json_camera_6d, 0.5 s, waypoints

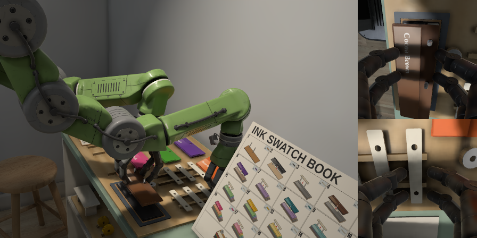R 126 199 1126, -6 92 38, 88 -14 46, 25, tips 18 -21 146, 18 21 146, -18 21 146, -18 -21 146. L -117 154 1103, -23 93 30, 85 4 53, 45, tips 18 30 145, 18 -31 146, -18 -31 146, -18 30 146. Base. Camera 1368, 5 -92 -38
{"right": {"position": [0.126, 0.199, 1.126], "rotation": [-0.478, -0.356, 0.803, 0.877, -0.136, 0.461], "gripper": 0.025, "thumb": [0.018, -0.021, 0.146], "index": [0.018, 0.021, 0.146], "middle": [-0.018, 0.021, 0.146], "ring": [-0.018, -0.021, 0.146]}, "left": {"position": [-0.117, 0.154, 1.103], "rotation": [-0.476, -0.376, 0.795, 0.848, 0.042, 0.528], "gripper": 0.045, "thumb": [0.018, 0.030, 0.145], "index": [0.018, -0.031, 0.146], "middle": [-0.018, -0.031, 0.146], "ring": [-0.018, 0.030, 0.146]}, "base": [0.000, 0.000, 0.000]}

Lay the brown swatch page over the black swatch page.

{"right": {"position": [0.126, 0.199, 1.127], "rotation": [-0.490, -0.351, 0.798, 0.870, -0.140, 0.472], "gripper": 0.025, "thumb": [0.018, -0.020, 0.146], "index": [0.018, 0.021, 0.146], "middle": [-0.018, 0.021, 0.147], "ring": [-0.018, -0.021, 0.147]}, "left": {"position": [-0.118, 0.175, 1.112], "rotation": [-0.465, -0.379, 0.800, 0.855, 0.042, 0.517], "gripper": 0.030, "thumb": [0.018, 0.019, 0.143], "index": [0.018, -0.014, 0.142], "middle": [-0.018, -0.014, 0.141], "ring": [-0.018, 0.015, 0.141]}, "base": [0.000, 0.000, 0.000]}
